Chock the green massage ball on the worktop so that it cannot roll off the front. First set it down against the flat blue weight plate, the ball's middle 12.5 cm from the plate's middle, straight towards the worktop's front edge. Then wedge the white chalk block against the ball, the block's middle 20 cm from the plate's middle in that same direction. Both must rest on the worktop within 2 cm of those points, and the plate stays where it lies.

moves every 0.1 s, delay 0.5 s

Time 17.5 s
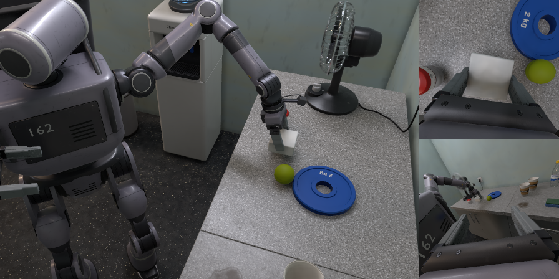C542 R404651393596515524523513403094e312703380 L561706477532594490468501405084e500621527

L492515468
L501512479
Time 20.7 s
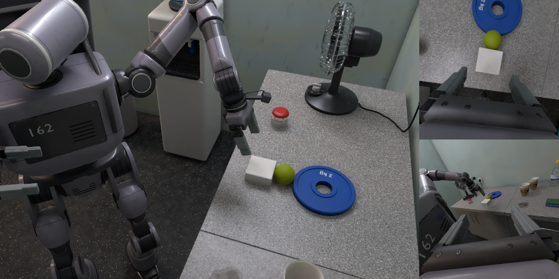C542 R404651393596515524523513403094e312703380 L534688454537592487467500406094e494612526

hold
hold
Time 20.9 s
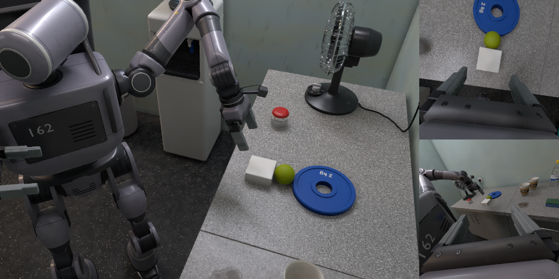C542 R404651393596515524523513403094e312703380 L532683455538591486467499406094e491611528

hold
hold
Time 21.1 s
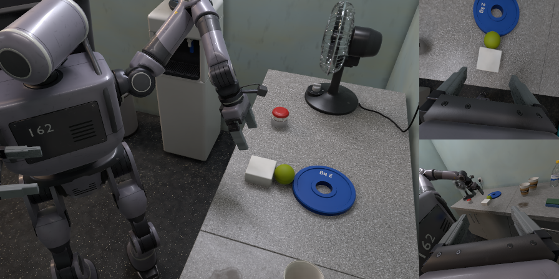C542 R404651393596515524523513403094e312703380 L531683455538591486467499406094e490611528

hold
hold
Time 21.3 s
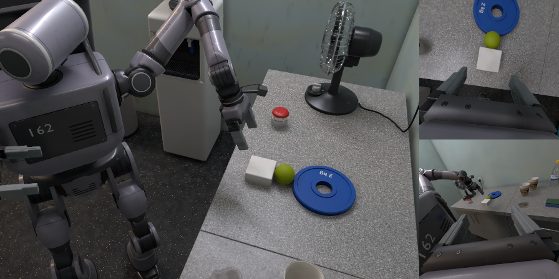C542 R404651393596515524523513403094e312703380 L531683455538591486467499406094e490611528

hold
hold
